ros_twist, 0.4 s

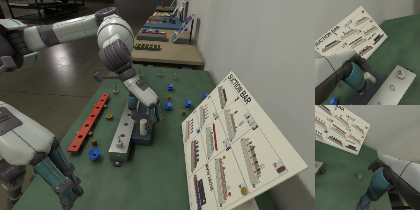R 809 -311 181, 0 0 -100, 100 -7 0, 119, tips 21 -14 152, 30 130 154, 6 130 155. L 873 31 87, 0 0 -100, -100 8 0, 23, tips 21 -36 153, 34 -80 154, 9 -78 154. Base. Camera 1069 -444 497, -25 80 -54, 94 33 5

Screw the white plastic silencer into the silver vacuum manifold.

right_twist: {linear: {x: 0.000, y: 0.000, z: 0.000}, angular: {x: 0.00, y: 0.00, z: 0.00}}
right_gripper: {position: 0.119}
right_thumb: {thumb_x: 0.000, thumb_y: 0.000, thumb_z: 0.000}
right_index: {index_x: 0.000, index_y: 0.000, index_z: 0.000}
right_middle: {middle_x: 0.000, middle_y: 0.000, middle_z: 0.000}
left_twist: {linear: {x: 0.000, y: -0.002, z: 0.000}, angular: {x: 0.00, y: 0.00, z: 0.00}}
left_gripper: {position: 0.004}
left_thumb: {thumb_x: 0.003, thumb_y: -0.049, thumb_z: -0.013}
left_index: {index_x: -0.004, index_y: 0.016, index_z: -0.006}
left_middle: {middle_x: -0.001, middle_y: 0.016, middle_z: -0.008}
cmd_vel: {linear: {x: 0.000, y: 0.000}, angular: {z: 0.000}}
